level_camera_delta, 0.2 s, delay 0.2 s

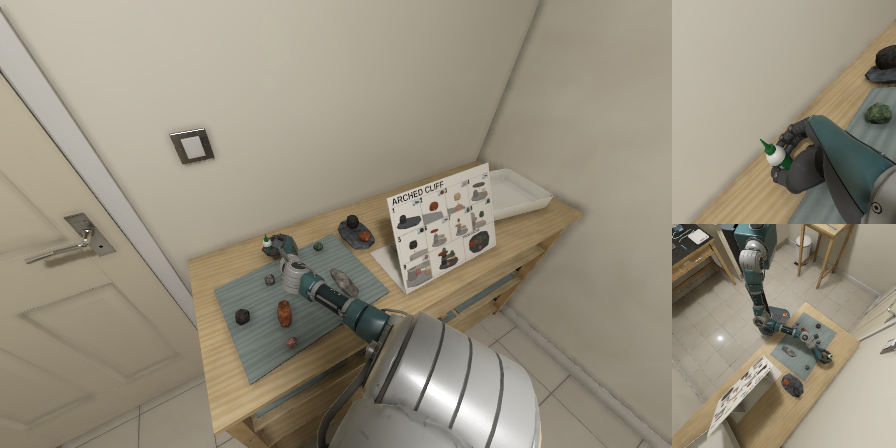R -228 628 601, -83 38 41, 45 0 90, 25, tips 15 27 124, 24 67 126, 7 67 125, -10 40 61, -21 40 55. Base. Head -57 41. Camera 671, 0 66 75, 100 0 0

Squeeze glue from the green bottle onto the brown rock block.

R500486500500499498485t501517495i499491498m500490497r500501495l500500497 B500500500 E501500
